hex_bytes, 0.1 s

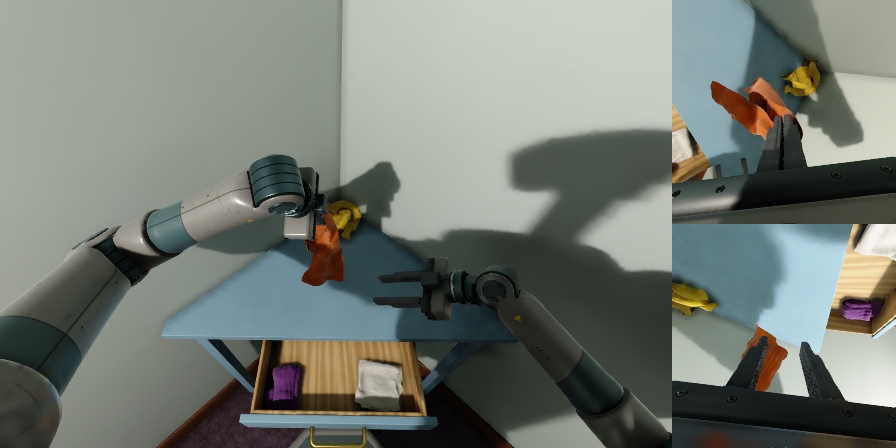R 114 648 349, -77 57 28, -28 9 -96, 49. L -35 496 448, 20 85 50, 5 -51 86, 2. Base. Head 0 49. Camera 1596, 0 75 66, 100 0 0

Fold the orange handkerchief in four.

8008008008008008009D0800800800800800800FCB800800800800800
